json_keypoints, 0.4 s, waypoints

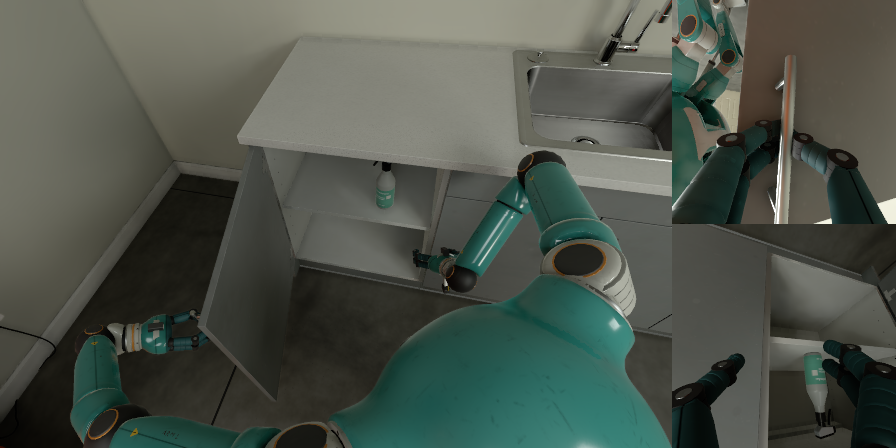R 437 -321 611, 67 -32 -67, 43 90 0, 86, tips 0 -52 145, 12 51 147, -12 51 147. L 504 331 753, -22 -90 -36, 97 -23 -2, 0, tips 0 6 144, 12 -2 144, -12 3 143. Camera 43 187 1558, 55 -26 -79, -51 -86 -7
{"right": {"points": [356.8, -283.1, 691.2, 414.3, -369.2, 610.8, 459.5, -273.3, 610.3], "thumb": [0.0, -52.4, 145.4], "index": [11.5, 50.7, 146.9], "middle": [-11.5, 50.7, 146.9]}, "left": {"points": [530.2, 439.3, 796.3, 513.4, 328.4, 752.4, 493.9, 333.1, 752.7], "thumb": [0.0, 5.7, 143.7], "index": [11.5, -1.7, 144.1], "middle": [-11.5, 2.7, 142.5]}}

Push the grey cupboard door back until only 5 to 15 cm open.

{"right": {"points": [298.0, -334.6, 693.9, 344.8, -414.2, 600.7, 388.4, -317.3, 600.4], "index": [11.5, 51.0, 146.9], "middle": [-11.5, 50.5, 146.8]}, "left": {"points": [529.0, 441.9, 796.3, 511.7, 331.2, 752.3, 492.2, 335.9, 752.5], "thumb": [0.0, -16.2, 130.0], "index": [11.5, 11.9, 136.5], "middle": [-11.5, 11.3, 137.1]}}
